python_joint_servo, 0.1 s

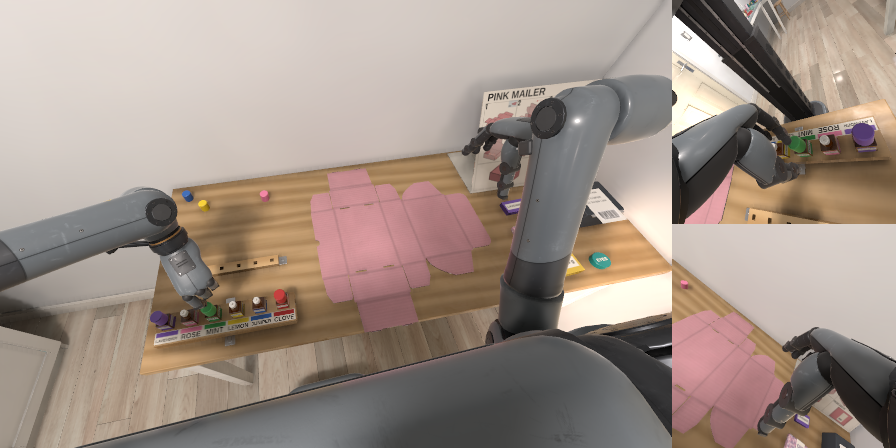R joints 6 16 23 138 26 -111 -2, 435 -382 321, 0 0 -100, 100 0 0, 96, tips 17 -13 122, 29 106 123, 6 107 125, -18 107 121. L joints 50 71 -73 114 104 -78 -108, 395 227 117, 9 3 -100, 90 42 10, 17, tips 19 -23 124, 25 -69 125, 6 -44 64, -14 -43 57. Torso joints 769. Base. Camera 118 -16 712, 54 -12 -83, -21 -98 0
right.servo_j([0.107, 0.276, 0.410, 2.411, 0.448, -1.937, -0.037])
right.gripper.move(0.096)
right.move_thumb(0.017, -0.013, 0.122)
right.move_index(0.029, 0.106, 0.123)
right.move_middle(0.006, 0.107, 0.125)
right.move_ring(-0.018, 0.107, 0.121)
left.servo_j([0.879, 1.232, -1.268, 1.993, 1.822, -1.361, -1.881])
left.gripper.move(0.017)
left.move_thumb(0.019, -0.023, 0.124)
left.move_index(0.025, -0.069, 0.125)
left.move_middle(0.006, -0.044, 0.064)
left.move_ring(-0.014, -0.043, 0.057)
torso.move(0.769)
base.move(0.000, 0.000, 0.000)

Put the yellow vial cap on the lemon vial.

right.servo_j([0.106, 0.276, 0.409, 2.412, 0.447, -1.937, -0.037])
left.servo_j([0.883, 1.219, -1.206, 1.834, 1.913, -1.292, -1.732])
left.gripper.move(0.021)
left.move_thumb(0.018, -0.020, 0.124)
left.move_index(0.026, -0.072, 0.125)
left.move_middle(0.006, -0.044, 0.071)
left.move_ring(-0.014, -0.042, 0.062)
